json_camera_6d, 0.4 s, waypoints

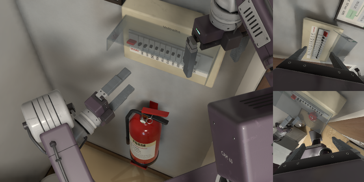R 173 -64 773, 0 53 85, 93 -31 18, 110. L -27 -28 1010, 68 -68 27, -9 -44 -89, 94. Camera 2241, 0 -52 -85
{"right": {"position": [0.173, -0.064, 0.773], "rotation": [-0.358, -0.794, 0.492, 0.934, -0.307, 0.184], "gripper": 0.110}, "left": {"position": [-0.027, -0.028, 1.010], "rotation": [-0.731, -0.580, 0.359, -0.088, -0.442, -0.893], "gripper": 0.094}}

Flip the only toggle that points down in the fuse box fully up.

{"right": {"position": [0.174, -0.065, 0.773], "rotation": [-0.358, -0.794, 0.491, 0.934, -0.307, 0.184], "gripper": 0.110}, "left": {"position": [-0.030, -0.020, 1.006], "rotation": [-0.709, -0.598, 0.374, -0.102, -0.438, -0.893], "gripper": 0.110}}
